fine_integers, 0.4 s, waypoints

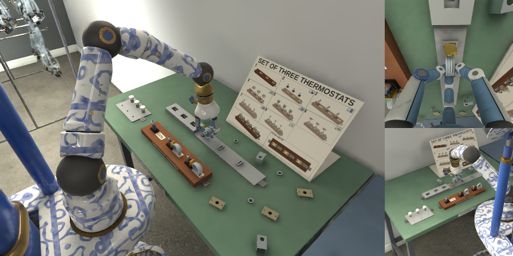R 512 144 902, 8 -11 -99, 94 -33 11, 3, tips 0 -7 146, 8 3 146, -10 6 147. Base. Camera 124 -490 1559, 34 68 -65, 89 -46 -2
51239,14403,90173,24558,17306,51,258,0,-740,14628,764,322,14609,-1035,641,14696,0,0,0

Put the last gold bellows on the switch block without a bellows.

44079,18395,92186,24159,17051,-26,0,0,60,14227,-36,-78,14109,65,-59,14096,-4,-12,0
